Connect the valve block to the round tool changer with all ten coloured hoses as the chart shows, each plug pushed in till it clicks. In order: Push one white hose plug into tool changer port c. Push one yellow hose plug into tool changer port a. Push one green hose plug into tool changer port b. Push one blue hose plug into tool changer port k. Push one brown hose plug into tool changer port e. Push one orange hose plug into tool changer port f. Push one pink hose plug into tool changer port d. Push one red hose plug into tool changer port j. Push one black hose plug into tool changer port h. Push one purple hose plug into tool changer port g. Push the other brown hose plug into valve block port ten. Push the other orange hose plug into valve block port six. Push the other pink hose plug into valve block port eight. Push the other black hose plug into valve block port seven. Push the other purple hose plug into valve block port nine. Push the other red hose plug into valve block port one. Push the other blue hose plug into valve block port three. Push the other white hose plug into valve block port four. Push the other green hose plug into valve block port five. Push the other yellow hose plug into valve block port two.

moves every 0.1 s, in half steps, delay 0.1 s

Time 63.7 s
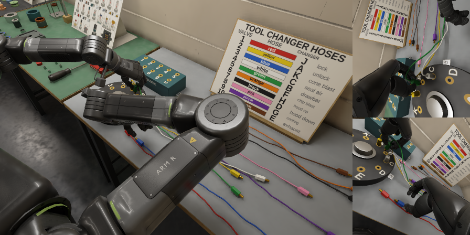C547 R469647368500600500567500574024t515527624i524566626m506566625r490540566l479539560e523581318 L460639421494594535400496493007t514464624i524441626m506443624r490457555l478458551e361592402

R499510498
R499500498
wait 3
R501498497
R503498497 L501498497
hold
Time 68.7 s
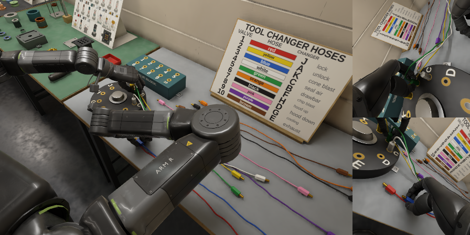C547 R469659368500600500570500572012t515533624i524559625m507559625r490540560l479540554e522590321 L460646422516595526402519493006t512463623i524441625m506442624r490457555l478458551e351603401

hold
Rt502518494i498491497r500501498l500501498
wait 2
Rr499501499l500501499 L499496498
L499490498
L499490498
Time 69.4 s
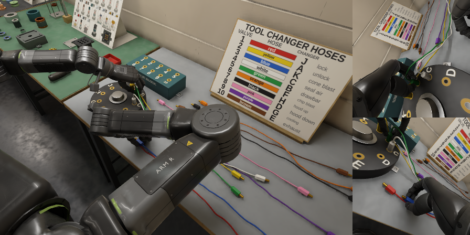C547 R469659368500600500570500572012t515532624i524559625m507559625r490542556l478541551e522590321 L460646422515595526402517492006t512463623i524441626m506442624r490457555l478458551e351603401

Rr500502499
hold
hold
R500494496t502516495m499493497e496490501 L499496496t504486495i498509497m500505498r500500501l500500501e500492500
R500480496t501514496i499492498m499493498 L499500498t503496499i499502499m500499500r500501502l500500503
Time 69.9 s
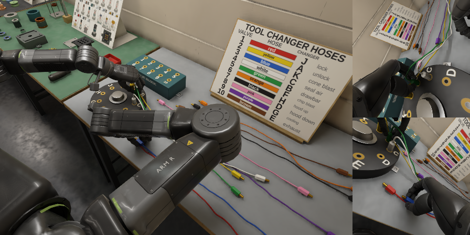C547 R469658368500600500570500572012t515532624i524559625m506559625r490543555l478542550e522589321 L460646422515595526402517492006t513463624i524441626m506442624r490457556l478458551e351602401

R501458497t501513496i499493498m499494498 Lt503507501i500494500m500493501r500502506l501502506
R502442499501500497500t501512496 Lt502510501i500492500m500491501r500502509l501502507
R503436503499494487500i498494498 Lt502511501i500492500m500491501
R506442509497486477500t501512497m500495498 Lt500506500i500496500m500494501l500501503
R508452514496480469500 Lm500498500r500500502
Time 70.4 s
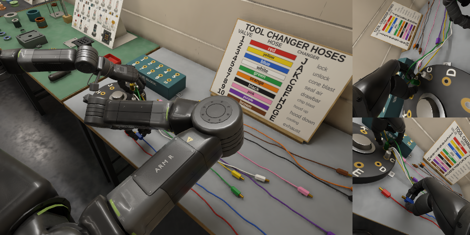C547 R470646369507600499566496575012t514531624i524558625m506558625r490543555l478542550e520581321 L460646422515595526402518492027t515474625i524433626m506432626r490460565l479460559e351602401

R509462516497478465500e470456512 L499498496m500501500
R510468515497478465500t501511497i499495498e467454513 L500488496
R510468513497478465500e470462512 L500474496
R510468513497478465500e471464509 L501450497
R510470513497478465500i500495499 L503436497500498500500
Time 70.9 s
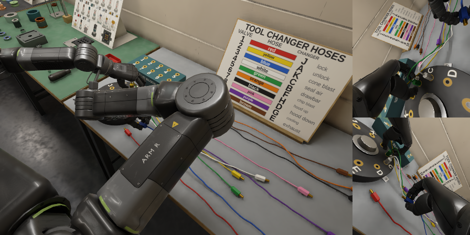C547 R474637374539592501545480587012t514531625i523558625m506558625r490543555l478542550e513571324 L460640422515595526402518492026t515474624i524433626m506433625r490460566l478461559e351599401

R512470513499478464500 L512428491499492503500
R512470513499478464500 L525424481500484504500
R512474513497478465500 L540428471501474508500
R512476513497478465500 L552436464502466510500e582440500
R513480512497478465500 L560440461503462512500
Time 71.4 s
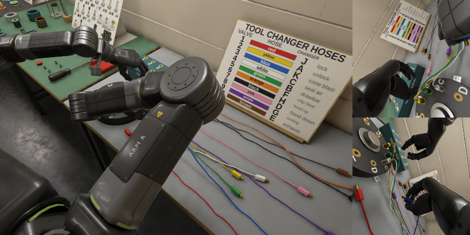C547 R477631377562578507524473593012t514531625i524558626m506558625r490543555l478542550e507564325 L466625417507596527404513477026t515474624i524432626m506433625r490460566l478461559e361589402

R513482512497478467500 L559442459503462512500
R513484512497478467500 L559442459503460512500
R512486513497478465500e478474500 L557442460500460511500
R511490511497478465500 L560440461500460511500
R512492513497478465500 L559442459503462512500
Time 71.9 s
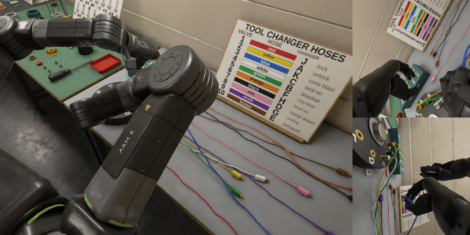C547 R481627382581555519495473596012t514531625i524558626m506558625r490543555l478542550e502558325 L481609407486595527418504443026t515474624i524432626m506433625r490460566l478461559e387575395

R513494512497478465500e503506503 L560448450503464512500
R513496512497476465500e520526503 L558460440502466510500
R513498512497478467500e533538502 L551482432500478506500
R515500511497478467500e536540499 L539504431501490504500
R514500514497478465500e535540497 L523514444
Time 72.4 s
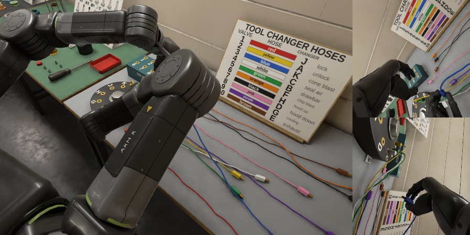C547 R486625386589531534470481594012t514531625i524558626m506558625r490543555l478542550e506563325 L493604392475594524430500428026t515474624i524432626m506433625r490460566l478461559e410568381

R512502513497478465500e534534493 L511510463
R512502513497478465500e530526490 L501506482
R513500512497478465500e521508487
R513498512497480467500e519506488 L497496499e499494498
R511498511498482473500e521512487
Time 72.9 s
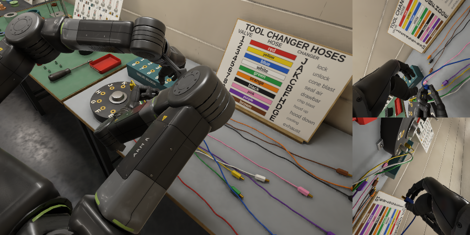C547 R489625389587508548452494587012t514531625i524558626m506558625r490543555l478542550e512568323 L494606389475594524430500429026t515474624i524432626m506433625r490460566l478461559e412568379

R507500506499486481500e523514487 L497496499
R505500502499492487500e516516491
R501500502500496494500
hold
hold
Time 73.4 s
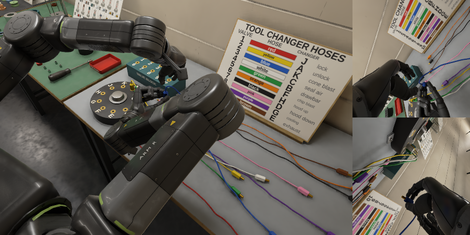C547 R490625391584500554446500584012t514531625i524558626m506558625r490543555l478542550e516571321 L494606389475594524430500429026t515474624i524432626m506433625r490460566l478461559e412567379

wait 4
R496498500 L496498500
hold
hold
hold
L497506499
L497518499
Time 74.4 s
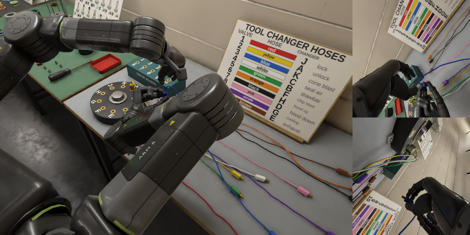C547 R490625391584500554446500584012t514531625i524558626m506558625r490543555l478542550e516571321 L494606389475594524430500429026t515474624i524432626m506433625r490460566l478461559e412567379

L496534501499498498500
L496542501
L495542504
L493536503
R497496499 L489530504
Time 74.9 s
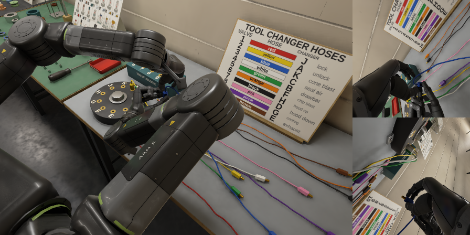C547 R490625391584500554446500584012t514531625i524558626m506558625r490543555l478542550e516571321 L494615390476594523431500428026t515474624i524432626m506433625r490460566l478461559e412572382

L490526506
L491522506
L493518505
L494510502
R497498499
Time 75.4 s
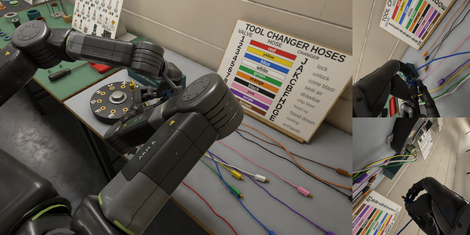C547 R490625391584500554446500584012t514531625i524558626m506558625r490543555l478542550e516571321 L492621391476594523431500428026t515474624i524432626m506433625r490460566l478461559e410575384

hold
Lt500497500i500503500m500503500
Lt500495500i500506500m500505500
Lt500495500m500506500
Lt500496500i500506500m500506500
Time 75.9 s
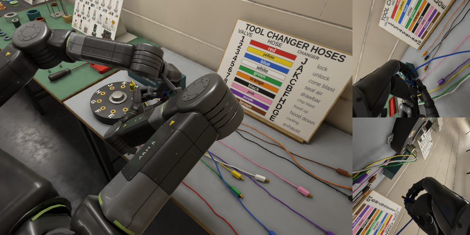C547 R490625391584500554446500584012t514531625i524558626m506558625r490543555l478542550e516571321 L492621391476594523431500428016t515470624i524438626m506438626r490460566l478461559e410575384

Lt500496500i500506500m500506500
Lt500496500i500506500m500503500
Lt500501500i500506500m500500499
Rt502511497m500496499 Lt500497499i499502499m500504498
Lt501489497i498504498m499507497r500500498l501500499
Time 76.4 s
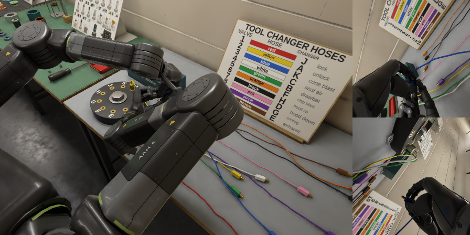C547 R490625391584500554446500584012t515531625i524558626m506558625r490543555l478542550e516571321 L492621391476594523431500428013t515469625i524443626m507440626r490460566l478461559e410575384

Lt502483495i498506497m499509497r500500497l501500497
Lt501487496m499507497
Lr500500497l501500497
Lt502489496i498509496m500507497r500500497l501499497
Lt503487496i498510496m500508497
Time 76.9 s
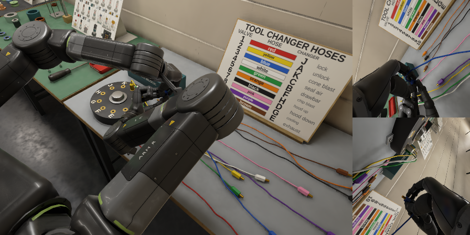C547 R490625391584500554446500584011t515532625i524559626m506557625r490543555l478542550e516571321 L492621391476594523431500428008t514465624i524442625m506442625r490460561l479460555e410575384

Lt503485495i498511496r500500497l500500498
Ll500500498
Rt501505499i499497499m500499500 Lr500499497l500500498
Rt500499500i500499500m500500501 Lm499508496l500499498
Ri500501500m500501500
Rt500499500i500502500m500502500 Lr500499498l500499499
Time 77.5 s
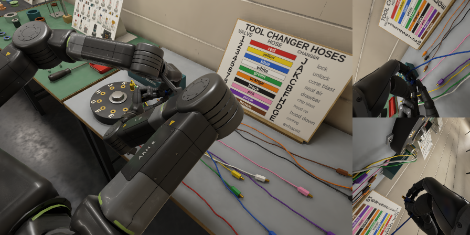C547 R489625391584500554446500584013t515530625i524559626m506557625r490543555l478542550e516571321 L493621391476594523431500428007t514465623i525442626m506442625r490459558l479460552e410575384

Rt500498500i500503500m500503500
Rt500497500i500503500m500504501
Rt500493500i500509500m500512501r500498504l500499503 Lt504486496i497512496r499499499l500499500
Rt500495499m500515501r500499503
Rm500515501r500498507l501498506
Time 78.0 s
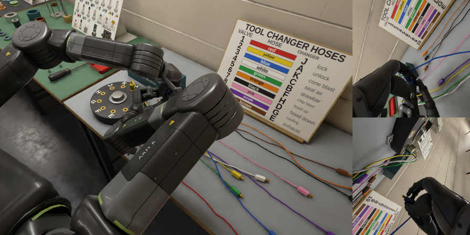C547 R490625391584500554446500584028t515525625i524568626m506567625r490542558l478541553e516571321 L492621391476594523431500428007t514465624i524442626m505444624r490458556l478458551e410575384

Rm500507501r500499504l501499503 Lm500505498r500499500
Ri500500499m500499500l500500502
Rm500496500r500500502l500500502
Rm500496500
Rr500500502
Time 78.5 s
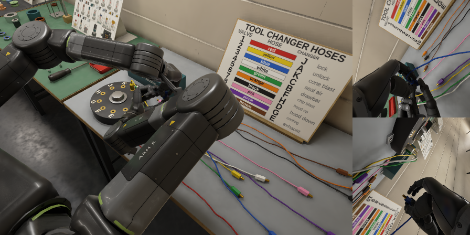C547 R490625391584500554446500584031t515524624i524569625m506570625r490541563l478540557e516571321 L492621391476594523431500428007t514465624i524443626m505444625r490457556l478458551e410575384

Rr500500502l500500502
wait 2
Rr500499501
R492498497 L497492499
R484500491e502516506 L497482499
R471502481e502528510 L496468501t504485495i497512495m501504499
